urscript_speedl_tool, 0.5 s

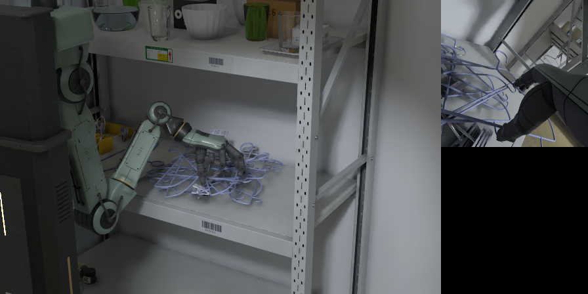R -2 803 1941, 28 96 -9, 95 -29 -9, 100, tips 20 -3 149, 30 118 151, 8 113 150, -13 52 67. Base. Camera 901, 0 35 94, 100 1 0

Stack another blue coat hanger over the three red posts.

speedl(in_tool([0.076, 0.053, -0.067, -0.15, -0.25, -0.39]), a=5)
rq_move(68)
set_thumb([0.000, 0.000, 0.000])
set_index([0.000, 0.000, 0.000])
set_middle([0.000, 0.000, 0.000])
set_ring([0.000, 0.000, 0.000])
set_base([0.000, 0.000, 0.000])
